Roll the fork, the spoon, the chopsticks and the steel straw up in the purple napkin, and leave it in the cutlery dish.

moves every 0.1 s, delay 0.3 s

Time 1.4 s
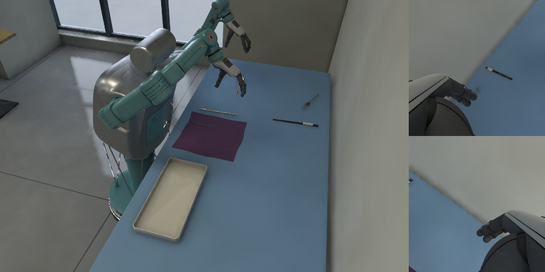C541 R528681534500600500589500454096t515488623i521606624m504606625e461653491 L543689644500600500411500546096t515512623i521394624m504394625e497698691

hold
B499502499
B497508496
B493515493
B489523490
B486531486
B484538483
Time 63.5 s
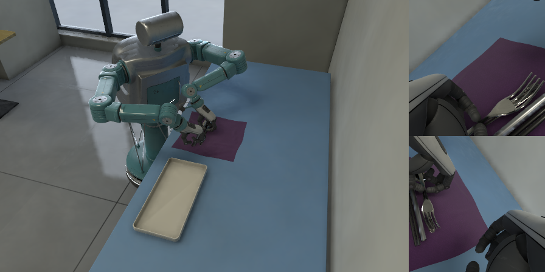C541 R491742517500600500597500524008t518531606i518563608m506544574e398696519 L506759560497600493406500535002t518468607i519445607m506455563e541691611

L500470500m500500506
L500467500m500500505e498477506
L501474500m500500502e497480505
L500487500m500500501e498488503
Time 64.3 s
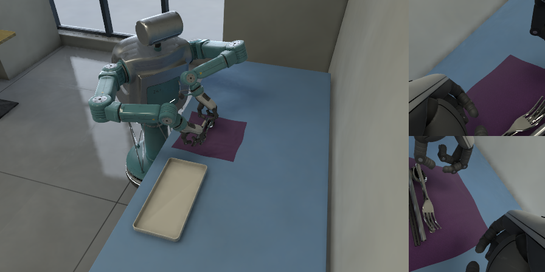C541 R491742517500600500597500524008t518531606i518563608m506544574e398696520 L506742560498600493406500535008t518470606i518437607m506456574e541680615

B502492507
B504482515
B505472524
B507464532
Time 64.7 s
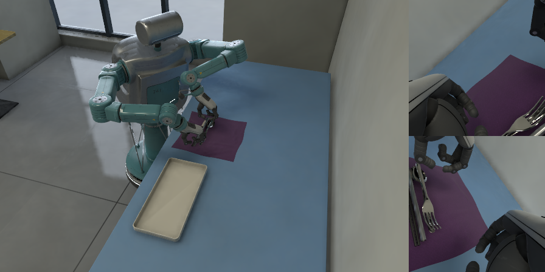C541 R491742517500600500597500525008t518531606i518563608m506544574e398696518 L506742560497600493406500534008t518470606i518437607m506456574e540680615

B509457538
B511450544
L500500499 B512445549
B513440553
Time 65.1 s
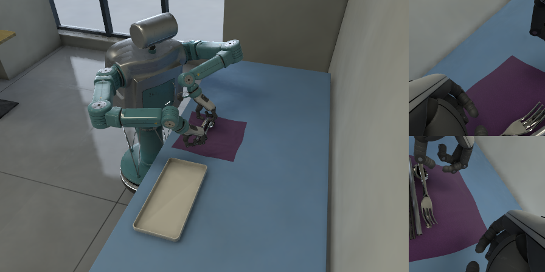C541 R494742512500600500594500533008t518531606i518563608m506544574e401696505 L504742557498600493403500525008t518470606i518437607m506456574e533680614

B514437556
B515435558
B515435559
B515436558
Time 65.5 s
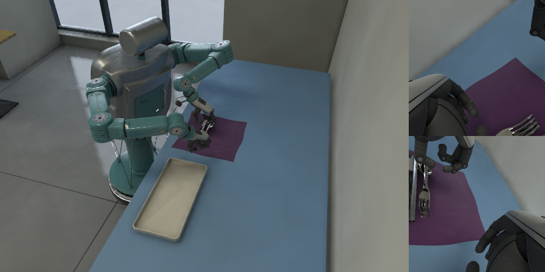C541 R498742506500600500589500546008t518531606i518563608m506544574e406696489 L502742551499600493401500512008t518470606i518437607m506456574e524680613

B515438556
B514441552
B512446548
B510451544
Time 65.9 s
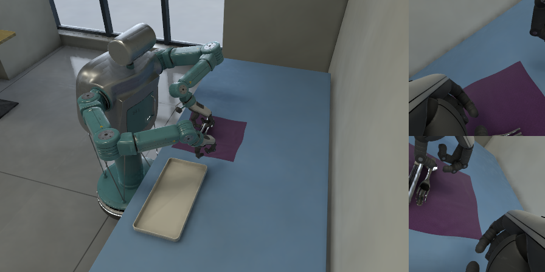C541 R505742498500600500579500562008t518531606i518563608m506544574e417696465 L500742544500600493400500493008t518470606i518437607m506456574e512680609

B509458538
B507466531
B505474523
B503482515
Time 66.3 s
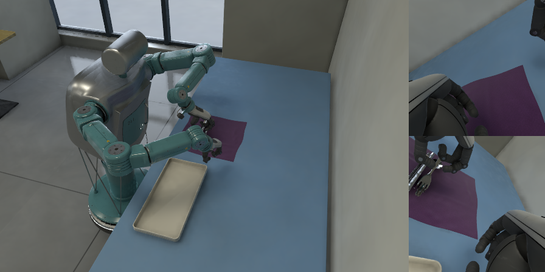C541 R512742493500600500568500573008t518531606i518563608m506544574e433696444 L500742538502600493403500478008t518470606i518437607m506456574e500680602

B502492507
hold
hold
hold
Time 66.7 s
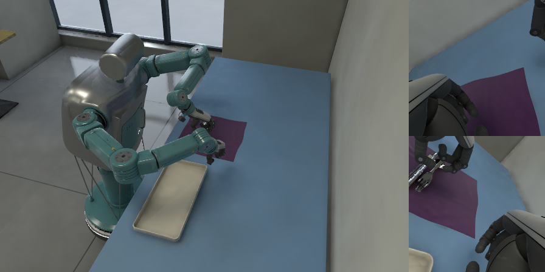C541 R514742491500600500564500577008t518531606i518563608m506544574e438696439 L501742535502600493404500473008t518470606i518437607m506456574e497680600

hold
hold
hold
Li500499501
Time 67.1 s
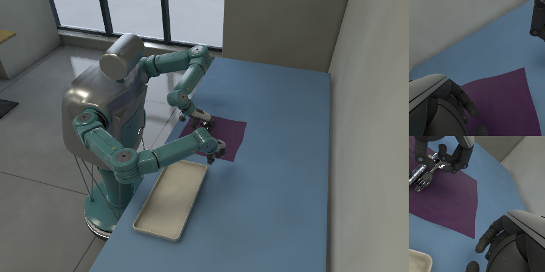C541 R514742492500600500564500577008t518531606i518563608m506544574e438696439 L501742536502600493404500473008t518470606i518437607m506456574e497680600

Lt500503505i499493508m499500507
Lt500516516i498480517m499494526
Lt499532518i502466516m498469545
Lt499535510i501468506m502445541
Lt499526501i502488500m501444524
Lt498513498i502495498m499465505
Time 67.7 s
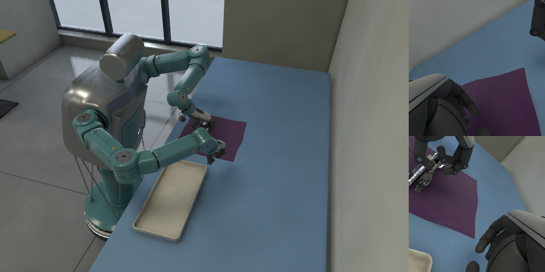C541 R515742492500600500564500577008t518531606i518563608m506544574e438696439 L501742536502600493404500473027t518480618i518419622m504456592e497680600

Lm498485500
hold
hold
Rt500498504i499503505m500500504
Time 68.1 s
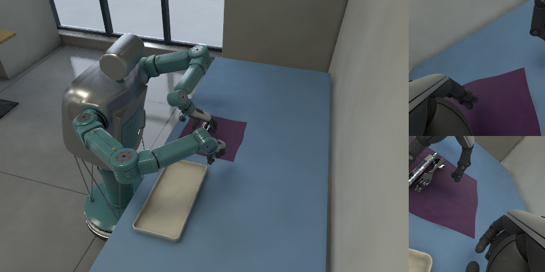C541 R515742492500600500564500577008t518531606i518563608m506544574e438696439 L501742536502600493404500473096t516511623i521399626m506397625e497680600

Rt500487513i498515514m499504520
Rt500473518i500531517m498525543
Rt499464512i503534509m498549544
Rt499473504i505521502m499556527
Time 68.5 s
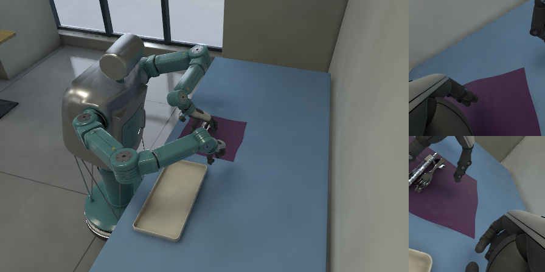C541 R515742492500600500564500577014t518527612i517569615m506543581e438696439 L501742536502600493404500473096t515512623i521399626m504394626e497680600

Rt498485499i504510499m500534508
Rt498493498i502505499m500518500
hold
hold
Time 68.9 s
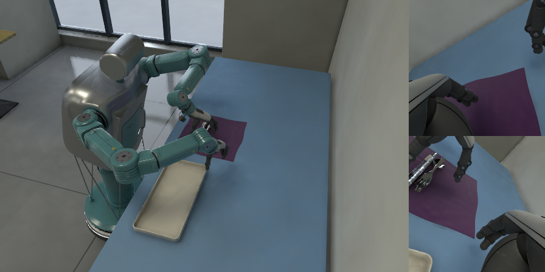C541 R515742492500600500564500577095t517492624i521603625m504599626e438696439 L501742536502600493404500473096t515512623i521399626m504394626e497680600

R495500506t500508501i500497501m500497500 L497501512500505500500t500493502i500499500m500503500
R489501512500499500500t500514502i500492501m500490500 L493501524500511500500t500487502i500505500m500508500
R485501516500498500500t500517501i500489501m500488500 L492501531500520500500t500485501i500509500m500512500
R484501517501497501500t500514500i500488500m500488500 L492501530500527500500t500489500i500510500m500512500
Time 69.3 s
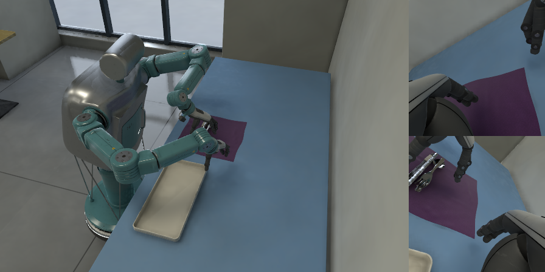C541 R514742492500600500564500577096t515490623i521605624m504605625e438696439 L500742537502600493403500475096t515511623i521399626m504394625e497680602

R483501519501496501500t500512500i500489500m500488500 L492501528500530500500t500492499i500509499m500512500e494503559
R481501521501496502500t500508500i500489500m500488500 L493501526500531500500t500490500i500509500m500512500e489505560
R477501524501494502500t500509500i500489500m500488500 L493501525500531500500t500488500i500510500m500512500e484509559
R475501526502493502500t500506500i500490500m500495500 L494502524501531501500t500499500i500502500m500504500e480512558
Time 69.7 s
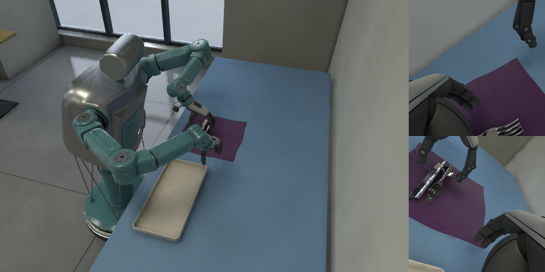C541 R507743500499600501561500579065t515509624i521590626m504589625e437696438 L497743550500600493401500511070t515495625i521411626m504409625e497681624

R474501528502492503500i500495500m500495500 L494501522500531501500t500497500i500502500e475512554
R474502529502491503500t500499500i500499500m500499500 L494501522500531500500t500501500i500502500m500503500e472513550
R473502530502491503500t500506499i500496499m500496499 L494501522500531500500t500497500i500504500m500505500e471514545
R473502530502491503500t500501500i500498500m500499500 L495502522500531501500t500496500i500505500m500505500
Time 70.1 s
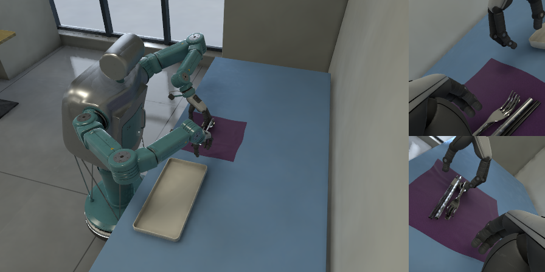C541 R497743511496600502553500585046t515517624i521578626m504579625e437695438 L494743560496600494416500554055t515488625i521417626m504418626e489685648

R474502528501492503500t500507499i500494499m500497499 L495501521500532502500i500504500m500503500
R474503528501492503500t500498500i500501500m500500501e509498509 L494501522500532502500t500496499i500503499m500502499
R476504526501493503500i500501500e509498509 L495502522500531502500t500499500i500501500m500501500
R478505525501493502500e509500509 L495503523500531502500
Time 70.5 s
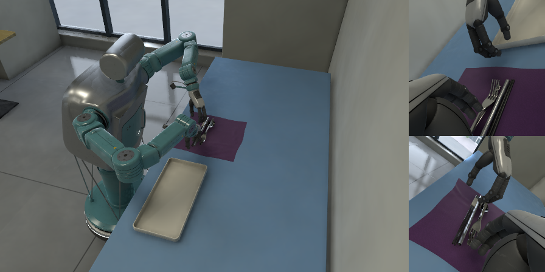C541 R485744524492600504542500591040t515520624i521574625m504576625e440696441 L492744569492600496448499585046t515484625i521423626m504423626e477691665

R480506522501495502500e508501508 L494504524499532502500
R482507519501496502500 L492505526499532502500
R485508516501497501500 L491507528500532502500
R488508513 L492510528500529502500
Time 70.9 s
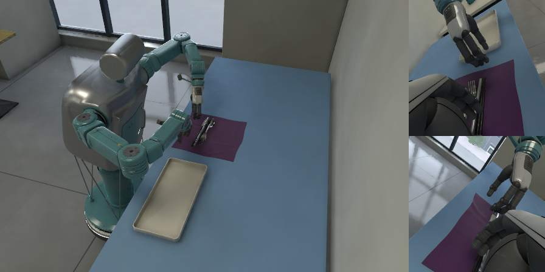C541 R476746534488599504533500594042t515518624i521575625m504576626e444695445 L489745579489599500491499600044t515483625i521424626m504424625e470695671

R490508511 L493512525500518501500
R491508510 L494512521501508500500
R495505506 L496508513501502500500
hold
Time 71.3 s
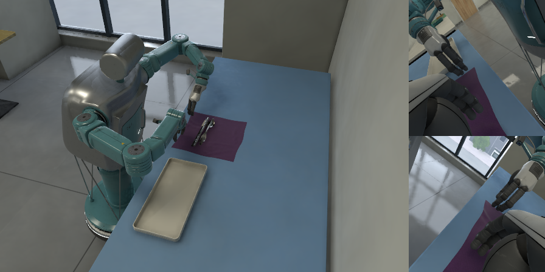C541 R470749540487599504530500595043t515518624i521575625m504576626e446696447 L486749591487599503528501596044t515483625i521424626m504424625e467698673

hold
hold
R502510500502505499500 L502510502498493501500
R503520500504510499500 L504520503495487501500
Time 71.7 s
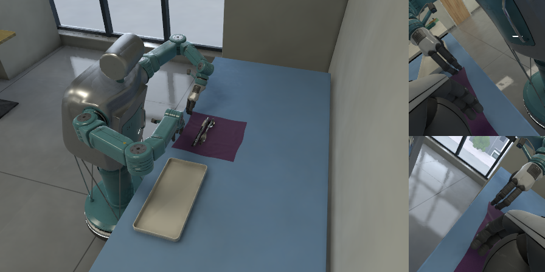C541 R469751542487599504530500595043t515518624i521575625m504576626e447697448 L485751594487599504530500595044t515483625i521424626m504424625e465699675

R502520500504507499500e497510496 L503520503496490501500
R501515500 L501515501
R500510500 L501510500
R500506500t500502500i500498500m500496499 L500506499t500497500i500504500m500503500
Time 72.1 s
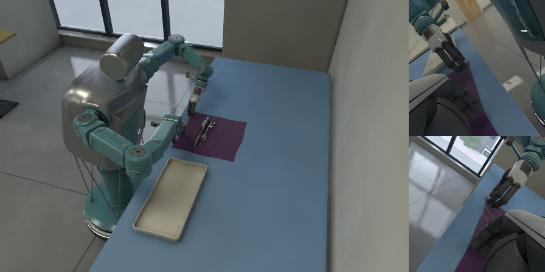C541 R470757542489599509539496592043t515518624i521575625m504576626e446700447 L486757595485599498518505598044t515483625i521424626m504424625e461702677

R500504501t500504500i500496500m500494499 L500504499t499495500i500506500m500505500
R501504502 L500504498i500506500m500505500
R502504503i500496500m500495500 L500504497t499494500i500507500m500505500
R502504503i500496500m500496500 L499504496i500507500m500505500
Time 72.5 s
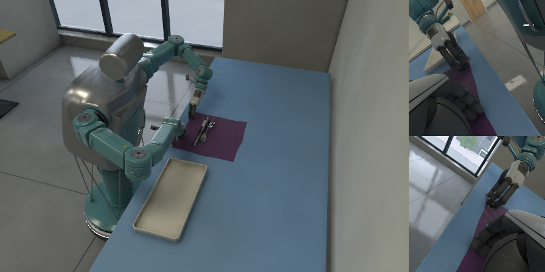C541 R470759542489599510539495592040t515518624i521573625m504573625e446701447 L486759595485599498518504598041t516483625i521427626m504427626e462702677

R502504503i500496500m500496500 L499504496t499494500i500507500m500505500
R502504503t499499500i500496500m500496500 L499504496t499493500i500507500m500505500
R502504503i500496500m500496500 L500504497t499492500i500507500m500506500
R502504503i500496500m500496500 L500504497t499492499i500507499m500506499
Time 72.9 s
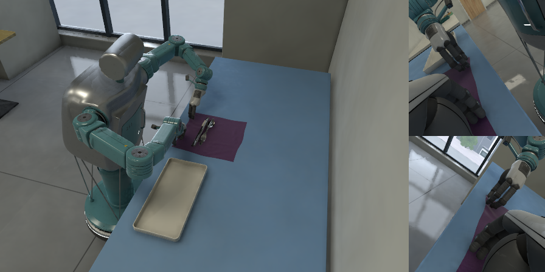C541 R470759543489599509539496592035t516519624i521569625m504568625e447701448 L486759594486599499518504598033t516481625i521435626m504432626e462702676

R502504503i500496500m500496500 L500504496t499491499i500507499m500506499
R502504503i500496500m500496500 L499504496t499492499i500506500m500505500
R502504503i500496500m500496500 L499504496i500505500m500504500
R502504503i500496500m500496500 L500504497t499495500i500506499m500504500
